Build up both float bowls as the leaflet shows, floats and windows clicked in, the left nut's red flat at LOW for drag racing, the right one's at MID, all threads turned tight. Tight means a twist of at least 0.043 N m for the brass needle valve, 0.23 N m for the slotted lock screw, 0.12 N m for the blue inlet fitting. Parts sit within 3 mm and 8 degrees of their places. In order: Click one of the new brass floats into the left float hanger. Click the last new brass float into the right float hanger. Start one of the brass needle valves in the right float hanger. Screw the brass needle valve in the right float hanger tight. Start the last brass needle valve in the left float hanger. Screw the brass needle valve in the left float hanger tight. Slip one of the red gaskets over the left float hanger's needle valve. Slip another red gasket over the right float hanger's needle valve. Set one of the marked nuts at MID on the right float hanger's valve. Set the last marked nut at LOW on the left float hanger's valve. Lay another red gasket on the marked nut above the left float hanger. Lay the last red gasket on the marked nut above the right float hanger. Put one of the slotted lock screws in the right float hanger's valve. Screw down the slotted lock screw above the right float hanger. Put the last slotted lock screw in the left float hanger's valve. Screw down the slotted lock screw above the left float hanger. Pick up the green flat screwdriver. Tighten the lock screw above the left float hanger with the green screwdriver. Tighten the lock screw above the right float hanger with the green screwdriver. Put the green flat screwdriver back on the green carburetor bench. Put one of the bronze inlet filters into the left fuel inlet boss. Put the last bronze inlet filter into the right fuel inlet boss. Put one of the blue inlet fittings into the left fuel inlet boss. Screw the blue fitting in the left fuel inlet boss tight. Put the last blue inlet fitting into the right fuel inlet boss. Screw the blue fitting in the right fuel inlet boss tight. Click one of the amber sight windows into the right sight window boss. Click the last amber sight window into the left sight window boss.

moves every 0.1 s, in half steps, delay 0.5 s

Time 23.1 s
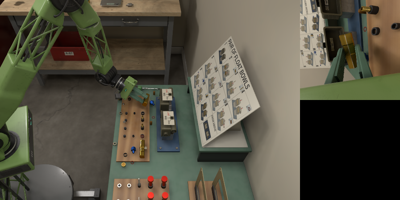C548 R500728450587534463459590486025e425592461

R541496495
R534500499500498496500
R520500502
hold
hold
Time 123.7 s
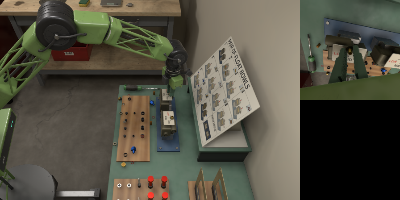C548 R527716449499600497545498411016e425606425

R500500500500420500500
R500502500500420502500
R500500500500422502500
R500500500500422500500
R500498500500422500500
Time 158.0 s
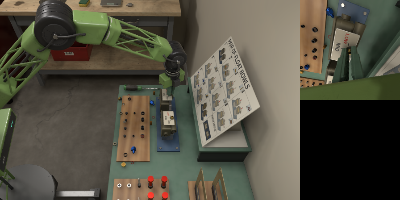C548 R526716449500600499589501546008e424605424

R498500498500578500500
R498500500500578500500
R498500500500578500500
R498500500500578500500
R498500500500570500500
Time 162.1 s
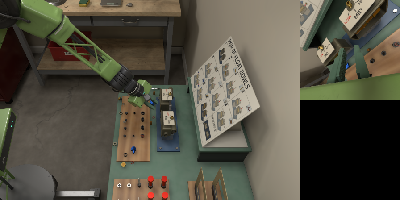C548 R510713429561579504456538419020e396577411

R494508492496512498500
R494508492494514498500
R487518485488530501500
R480530473482548501500
R476536469478558503500
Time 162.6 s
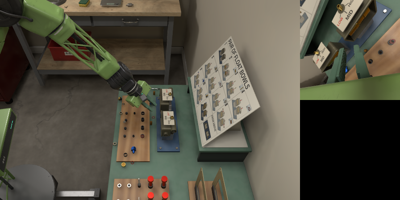C548 R508715426562579493446536424020e396578414

R472536466476562508500
R470538468477564513500
R468540468479568517500
R466540470481568521500
R468540470487560523500
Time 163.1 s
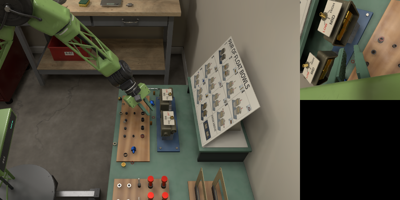C548 R504721422556576467425528440020e399581421

R476538467493546520500
R488532469497526512500
R494524476498510504500
R497512488
hold
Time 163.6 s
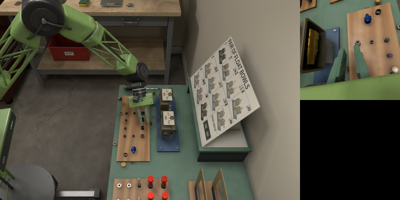C548 R496731413511572431401507491020e414597432

hold
hold
R500504496488506501500
R497510490478512503500
R499514490478512503500
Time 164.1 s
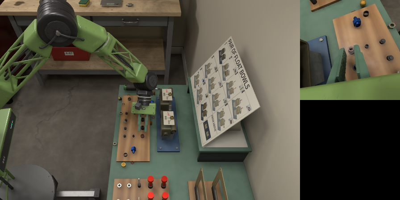C548 R493738407494570429400500508020e424606430

R497508486482510501500
R495508486488506501500
R497510488
R499508488
R499508490
R500506494
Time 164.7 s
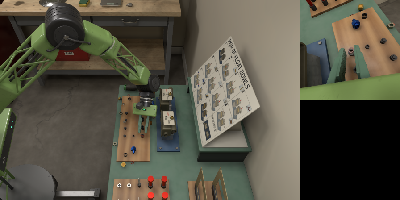C548 R493739405488561422401500515020e428612433

hold
R500500500500500500497
hold
R498500500500500500493
hold
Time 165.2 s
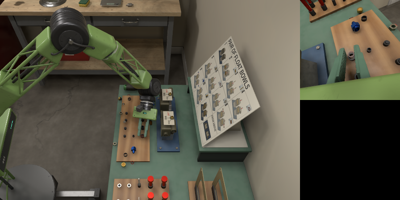C548 R492742402486557419402500517020e431616433

hold
hold
R500494500
R500488500
R500484500
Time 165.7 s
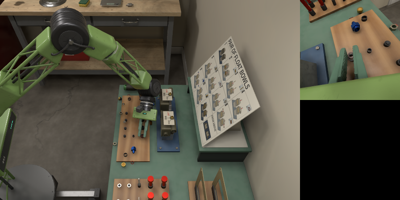C548 R492742402486557419401500517015e431616432

R500486500
hold
hold
hold
R501474508500498500500
R501446518500496502500
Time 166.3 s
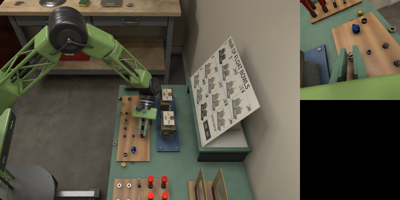C548 R492739402486557419401500517015e430614432

R502420536500492502500
R507410550500488502500
R508400558500486500500
R510400560500486500500
R528412566500486502500
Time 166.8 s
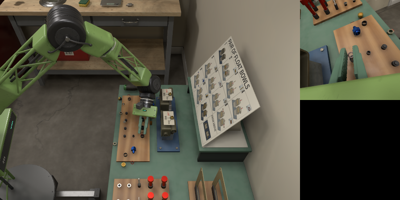C548 R492735403487557419401500516015e429612432

R549428573500486502500
R573462572500488502500
R589490569500490500500
R598508564500492500500
R594514558500494500500
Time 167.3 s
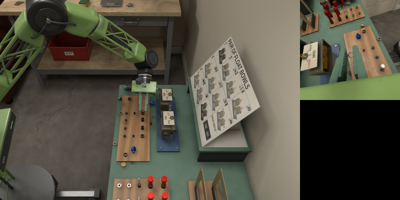C548 R494709418496558418400499504015e415599437

R577522547500494498500
R558530534500494498500
R533532518
R514536505
R502522500
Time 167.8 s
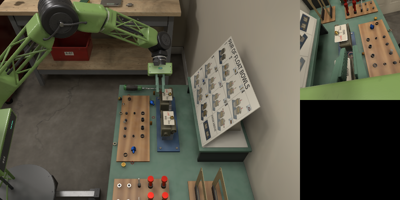C548 R516702437503558419400497495015e420608446

R500506498
R500500498
hold
hold
R500504500
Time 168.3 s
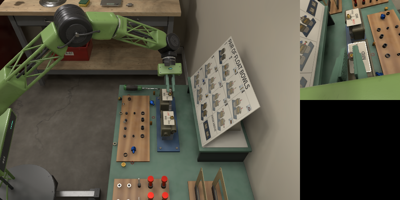C548 R527709444505558419400498492015e429622452

R500508500
hold
R500504500
hold
hold
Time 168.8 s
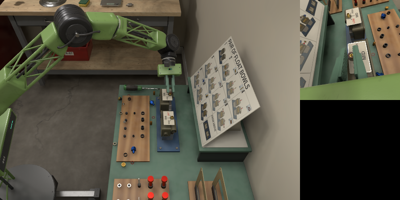C548 R527710443506558419400498492015e429622452

hold
hold
R500502500
R500506500
R500508500
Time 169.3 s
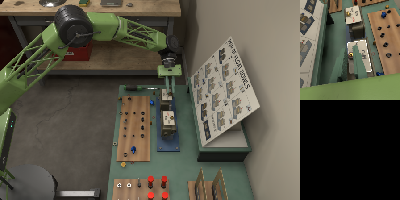C548 R527711443506558419400498492015e429623452

R500508500
R500508500
R500508500
R500500500
hold
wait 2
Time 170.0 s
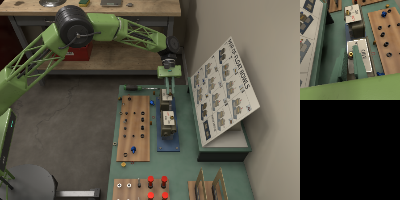C548 R527712443506558419400498492015e430623452

hold
hold
hold
R500502500
R500506500
R500508500
R500500500
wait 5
R500490500
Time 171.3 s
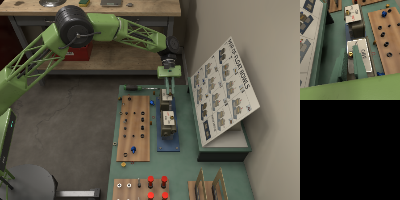C548 R527712444506558419400498492015e429623452

R500482500
R500484500
hold
R500500500
hold
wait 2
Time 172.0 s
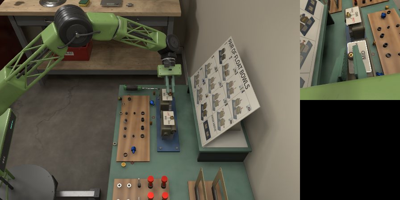C548 R527710443506558419400498492015e429622452

R500500498
R500500498500502500500
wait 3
R500504500
R500508500
R500508500
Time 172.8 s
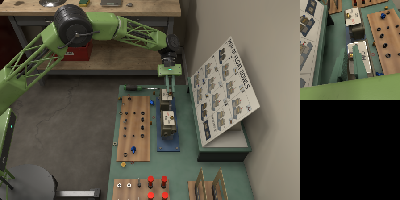C548 R527710443505558419400498493015e429622452

R500506500
hold
hold
hold
R500504500
R500508500
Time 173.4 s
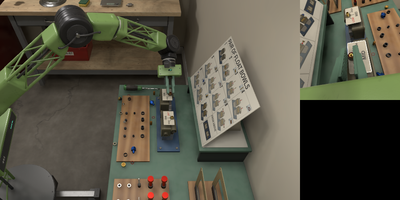C548 R527711443505558419400498493015e429623452

R500512500
R500512500
R500510500
R500500500
hold
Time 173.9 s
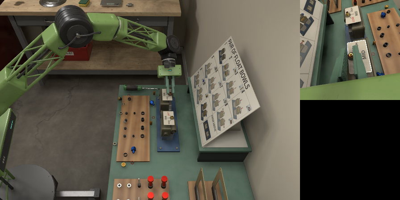C548 R527711443505558419400498493015e429623452

hold
hold
hold
hold
R500500500500500500505
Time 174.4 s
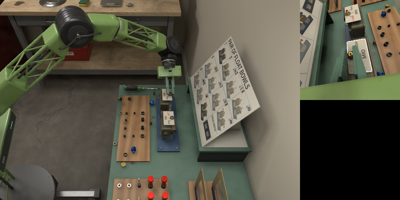C548 R527713443505558419400498493014e430623452

hold
hold
hold
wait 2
R502482498498490498500
R504466500494478498481
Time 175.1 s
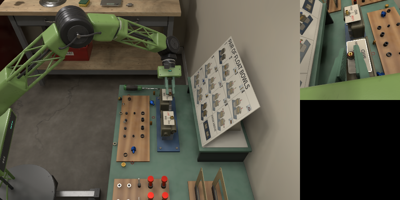C548 R527712443505558419400498493019e430623452

R502470502492460499500
R508490501490442501500
R506494502490432503500
R506498506494430504500
R506500508497428508500
R504500508499428510500
R503500510501430512500
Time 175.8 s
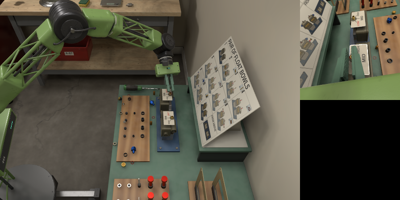C548 R528708443520555419403498476003e424616452

R503502510501430516500
R503502508501430518500
R501500508501432518500
R499502508499432520500
R497504508497432520500
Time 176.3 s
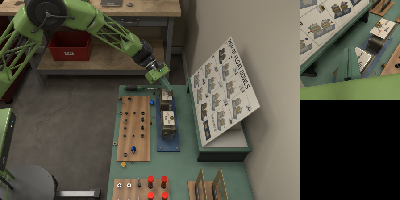C548 R530707444564553444439491421000e410597444

R498502504497442518500
R498500504497452516500
R500498506495456516500
R500500504491452519500
R498502504487446521500
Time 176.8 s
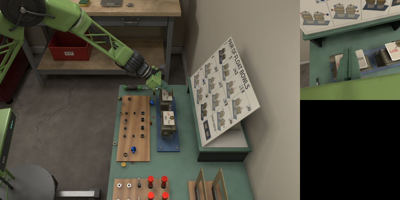C548 R530707447576565491501485401000e403586427

R498502502481442523500
R498500502477440523500
R496502500472442526500
R496502500468444526500
R496502498464448526500
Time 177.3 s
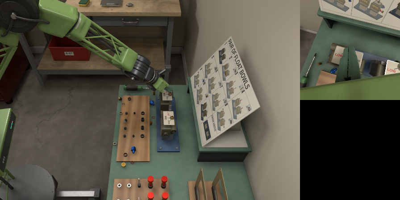C548 R529708449561577521550483415000e405584417

R496502496461452524500
R498502496459458523500
R500502496459466523500
R500508498469476518500
R500518500481486509500
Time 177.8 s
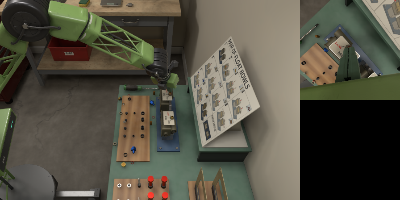C548 R528708449527593524590485459000e413591415

R500516498490494505500
R500510502496498502500
hold
hold
hold
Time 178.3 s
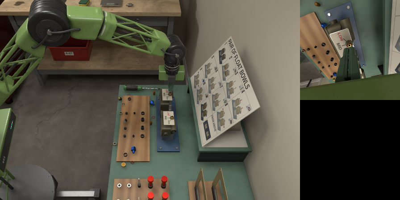C548 R527709448502600495600498497000e422602424

R500502500
R500508500
R500514502
R500512502
R500506502
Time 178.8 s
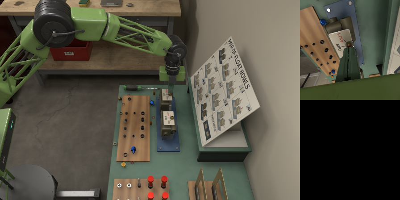C548 R527711448500600491600500500000e423604426

hold
R500502502
R500502502
R500504502
R500502502
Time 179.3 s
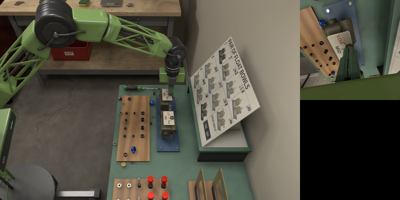C548 R527714448500600491600500500000e424605426

R500502502
R500502504
hold
hold
hold
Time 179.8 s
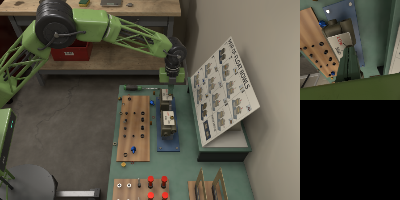C548 R527714448500600491600500500000e424605427

R500494500
R500486498500500500520
R500482496
R500484496
R500490496
hold
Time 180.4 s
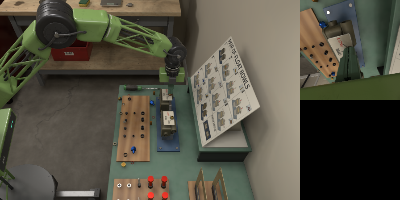C548 R527714449500600491600500500000e424605427

hold
hold
hold
hold
R494488492510508499500
